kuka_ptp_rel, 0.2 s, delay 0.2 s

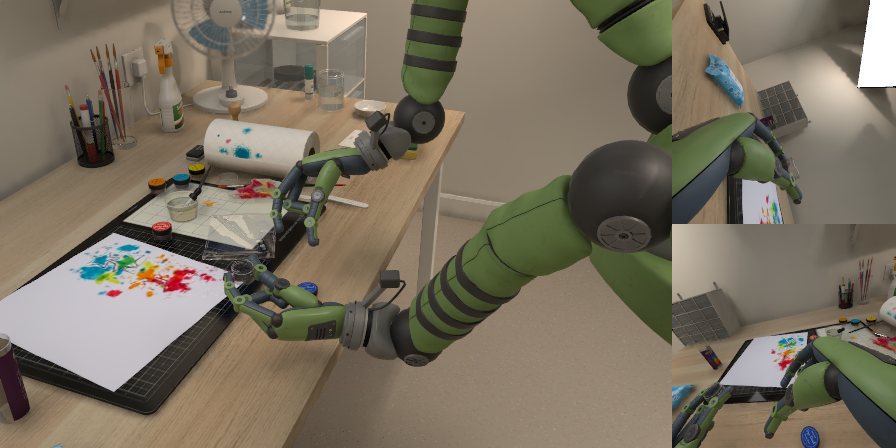R joints 49 24 1 138 -28 -47 45, 498 -484 133, 60 38 -70, 54 -84 2, 30, tips 16 9 146, 15 72 144, 6 35 78. L joints -43 99 4 68 14 -78 76, 604 -416 127, 41 -88 24, -91 -41 5, 17, tips 17 -19 148, 15 -65 145, 7 -37 68. Torso joints 474. Camera 821 330 646, -37 -78 -50, -90 43 1

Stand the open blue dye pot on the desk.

R: PTP_REL {A1 -9.72, A2 -1.26, A3 -1.61, A4 -1.05, A5 19.98, A6 0.89, A7 -12.41}
R: GRIP(29.1)
L: GRIP(2.0)
